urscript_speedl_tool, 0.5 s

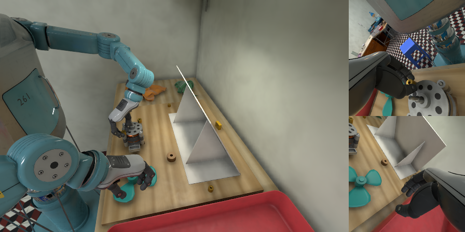R -99 380 221, 0 100 0, 82 0 57, 32, tips 15 23 124, 24 70 125, 6 70 126. L -194 435 483, 0 100 0, 66 0 75, 8, tips 17 -33 124, 24 -57 126, 6 -56 125. Base. Camera 547, 0 60 80, 100 -1 0

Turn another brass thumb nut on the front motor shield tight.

speedl(in_tool([0.000, 0.000, 0.000, 0.00, 0.00, 0.00]), a=5) # right
rq_move(171) # right
set_thumb([0.000, 0.000, 0.000]) # right
set_index([0.000, 0.000, 0.000]) # right
set_middle([0.000, 0.000, 0.000]) # right
speedl(in_tool([-0.001, -0.001, 0.000, 0.02, 0.00, 0.26]), a=5) # left
rq_move(255) # left
set_thumb([0.000, 0.000, 0.000]) # left
set_index([0.000, 0.000, 0.000]) # left
set_middle([0.000, 0.000, 0.000]) # left
set_base([0.000, 0.000, 0.000])
